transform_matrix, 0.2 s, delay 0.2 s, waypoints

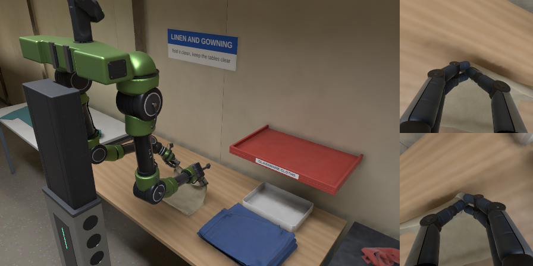R 574 -110 124, 54 0 -84, -35 -91 -22, 0, tips 0 -10 143, 12 3 146, -12 1 146. L 590 134 134, 54 0 -84, 20 -97 13, 0, tips 0 6 143, 12 -2 146, -12 -2 144. Base. Camera -524 -1007 1107, 69 58 -43, 65 -76 1
right matrix: 0.767 -0.345 0.540 0.574 -0.410 -0.912 -0.001 -0.110 0.493 -0.221 -0.842 0.124; gripper: 0.000; thumb: 0.000 -0.010 0.143; index: 0.012 0.003 0.146; middle: -0.012 0.001 0.146
left matrix: 0.820 0.196 0.538 0.590 0.233 -0.973 0.000 0.134 0.523 0.125 -0.843 0.134; gripper: 0.000; thumb: 0.000 0.006 0.143; index: 0.012 -0.002 0.146; middle: -0.012 -0.002 0.144
base: 0.000 0.000 0.000

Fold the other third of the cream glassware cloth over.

right matrix: 0.774 -0.330 0.541 0.613 -0.393 -0.919 0.001 -0.114 0.497 -0.213 -0.841 0.086; thumb: 0.000 0.014 0.130; index: 0.012 -0.016 0.135; middle: -0.012 -0.018 0.134
left matrix: 0.809 0.220 0.545 0.630 0.263 -0.965 -0.001 0.132 0.525 0.144 -0.839 0.092; thumb: 0.000 -0.016 0.129; index: 0.012 0.017 0.135; middle: -0.012 0.014 0.135
